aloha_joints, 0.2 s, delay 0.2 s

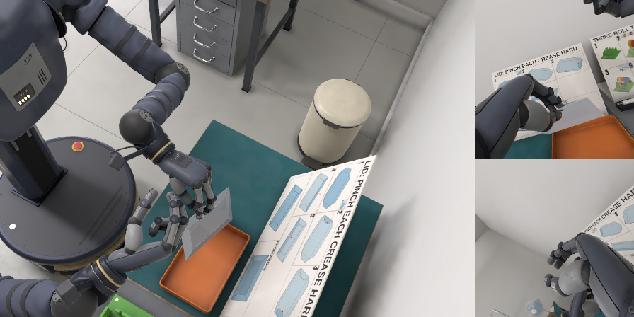R joints 49 35 -16 89 124 -52 46, 581 -153 377, -28 92 27, 96 28 4, 16, tips 15 31 124, 24 62 125, 6 62 125, -10 41 66, -21 39 59. L joints 57 7 -55 105 0 -82 72, 612 -73 184, 51 -34 -79, -85 -12 -50, 0, tips 14 -43 123, 25 -51 125, 6 -55 125, -10 -43 57, -22 -41 51. Torso joints 585. Base. Camera 776 -399 1091, -14 46 -87, 89 45 9
[0.997, 0.124, -0.956, 1.831, -0.005, -1.431, 1.261, 0.00, 0.014, -0.043, 0.123, 0.025, -0.051, 0.125, 0.006, -0.055, 0.125, -0.010, -0.043, 0.057, -0.022, -0.041, 0.051, 0.861, 0.618, -0.274, 1.560, 2.164, -0.911, 0.797, 0.16, 0.015, 0.031, 0.124, 0.024, 0.062, 0.125, 0.006, 0.062, 0.125, -0.010, 0.041, 0.066, -0.021, 0.039, 0.059, 0.585, 0.000, 0.000, 0.000]

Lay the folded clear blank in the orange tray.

[1.109, -0.033, -1.162, 1.513, -0.142, -1.422, 1.244, 0.00, 0.021, -0.078, 0.102, 0.018, -0.033, 0.115, 0.004, -0.034, 0.113, -0.010, -0.043, 0.057, -0.021, -0.041, 0.051, 0.862, 0.618, -0.274, 1.560, 2.163, -0.910, 0.798, 0.16, 0.015, 0.031, 0.124, 0.023, 0.062, 0.125, 0.006, 0.062, 0.125, -0.010, 0.041, 0.066, -0.021, 0.039, 0.060, 0.584, 0.000, 0.000, 0.000]
